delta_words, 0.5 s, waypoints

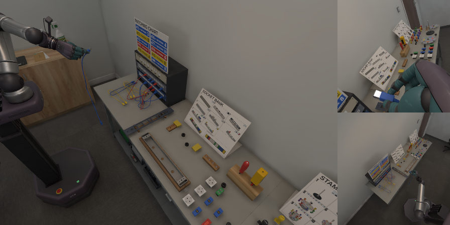R -445 471 942, 65 52 56, 66 0 -76, 3, tips 17 33 125, 17 57 126, 7 45 63, -10 43 56, -22 41 51. Base. Camera 1842, 2 70 71, 100 -2 0

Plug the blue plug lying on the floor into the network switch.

R right 3 up 43 away 1 tipaway 1 cw 5 tipright 1 close 3t500507498i500492497m500500501r500499501l501500500 B500500500
